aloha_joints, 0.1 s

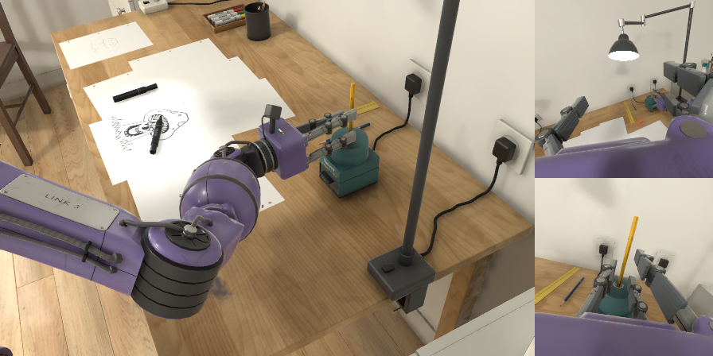R joints 19 71 -14 98 -37 -62 -67, 607 -621 172, 75 -66 0, -66 -75 0, 28. L joints 79 34 -13 137 -131 69 28, 509 -111 533, 51 -86 -7, -86 -51 2, 128. Torso joints 416. Camera -174 -791 768, 67 29 -68, 33 -94 -8
[1.377, 0.590, -0.230, 2.389, -2.279, 1.206, 0.488, 1.00, 0.327, 1.231, -0.244, 1.710, -0.643, -1.078, -1.177, 0.22, 0.416]

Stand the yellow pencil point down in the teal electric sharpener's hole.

[1.377, 0.590, -0.229, 2.390, -2.279, 1.207, 0.489, 1.00, 0.269, 1.254, -0.221, 1.803, -0.598, -1.127, -1.206, 0.37, 0.416]
